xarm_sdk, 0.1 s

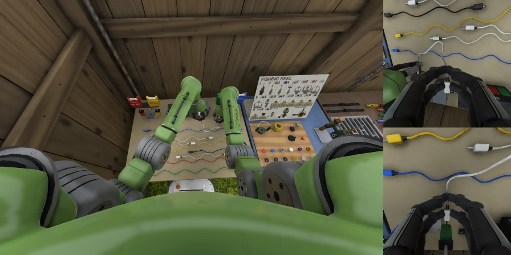R 529 -208 54, 1 0 -100, -6 100 0, 0, tips 19 -4 146, 18 5 146, -18 11 145, -18 -11 145. L 497 -66 152, 0 -21 -98, 0 98 -21, 0, tips 18 3 146, 18 -6 146, -18 -10 145, -18 12 145. Base. Camera 97 -3 815, 44 -2 -90, -4 -100 0
right.set_servo_cartesian([529.0, -208.0, 53.6, 179.9, 0.8, -176.5])
right.set_gripper_position(0)
right.move_thumb(18.8, -3.8, 146.4)
right.move_index(18.4, 5.2, 146.4)
right.move_middle(-18.4, 10.6, 145.5)
right.move_ring(-18.4, -11.0, 144.9)
left.set_servo_cartesian([497.4, -66.3, 152.2, -168.1, 0.0, -179.9])
left.set_gripper_position(0)
left.move_thumb(18.5, 2.9, 146.0)
left.move_index(18.4, -5.7, 146.4)
left.move_middle(-18.4, -10.0, 145.4)
left.move_ring(-18.4, 11.6, 145.1)
base.move(0.0, 0.0, 0.0)

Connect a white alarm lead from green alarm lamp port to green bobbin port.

right.set_servo_cartesian([529.9, -208.5, 54.8, 179.9, 0.9, -176.6])
right.move_thumb(18.4, 35.5, 112.7)
right.move_index(18.4, -46.1, 94.7)
right.move_middle(-18.4, -40.2, 100.1)
right.move_ring(-18.4, 38.0, 101.7)
left.set_servo_cartesian([496.7, -66.3, 152.6, -168.1, 0.0, -179.9])
left.move_thumb(18.4, -35.4, 114.0)
left.move_index(18.4, 45.9, 95.1)
left.move_middle(-18.4, 40.3, 99.8)
left.move_ring(-18.4, -38.2, 101.0)
